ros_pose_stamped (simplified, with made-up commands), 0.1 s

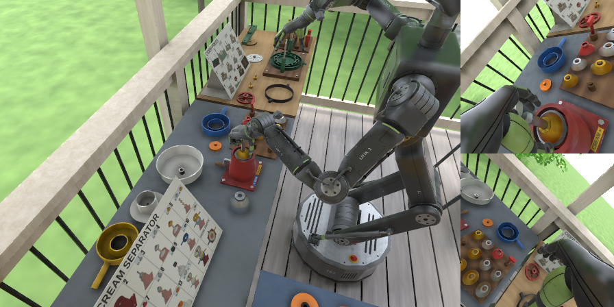R 478 -177 391, -1 0 -100, 96 26 -1, 96, tips 15 -12 123, 21 106 124, 4 106 125, -13 107 122, -28 104 102. L 524 246 163, 0 -1 -100, -90 44 0, 65, tips 15 -7 125, 24 -87 125, 6 -87 125, -10 -40 66, -21 -39 59. Base. Camera 248 1006 964, 28 -64 -72, -92 -39 -1
right_pose: {position: {x: 0.4780, y: -0.1767, z: 0.3909}, orientation: {x: -0.607, y: -0.795, z: 0.002, w: 0.005}}
right_gripper: {position: 0.0960}
right_thumb: {thumb_x: 0.0150, thumb_y: -0.0120, thumb_z: 0.1231}
right_index: {index_x: 0.0211, index_y: 0.1056, index_z: 0.1242}
right_middle: {middle_x: 0.0040, middle_y: 0.1063, middle_z: 0.1253}
right_ring: {ring_x: -0.0125, ring_y: 0.1067, ring_z: 0.1216}
right_little: {little_x: -0.0281, little_y: 0.1044, little_z: 0.1022}
left_pose: {position: {x: 0.5244, y: 0.2461, z: 0.1632}, orientation: {x: 0.531, y: -0.848, z: 0.003, w: 0.002}}
left_gripper: {position: 0.0650}
left_thumb: {thumb_x: 0.0148, thumb_y: -0.0069, thumb_z: 0.1245}
left_index: {index_x: 0.0242, index_y: -0.0869, index_z: 0.1255}
left_middle: {middle_x: 0.0062, middle_y: -0.0869, middle_z: 0.1255}
left_ring: {ring_x: -0.0098, ring_y: -0.0399, ring_z: 0.0656}
left_little: {little_x: -0.0214, little_y: -0.0390, little_z: 0.0593}
base: {forward: 0.0000, left: 0.0000, turn_left: 0.000}

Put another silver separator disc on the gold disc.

left_pose: {position: {x: 0.5251, y: 0.2464, z: 0.2050}, orientation: {x: 0.531, y: -0.848, z: 0.004, w: 0.002}}
left_gripper: {position: 0.0654}
left_thumb: {thumb_x: 0.0149, thumb_y: -0.0070, thumb_z: 0.1245}
left_index: {index_x: 0.0242, index_y: -0.0873, index_z: 0.1255}
left_middle: {middle_x: 0.0061, middle_y: -0.0873, middle_z: 0.1255}
left_ring: {ring_x: -0.0098, ring_y: -0.0400, ring_z: 0.0654}
left_little: {little_x: -0.0209, little_y: -0.0391, little_z: 0.0591}
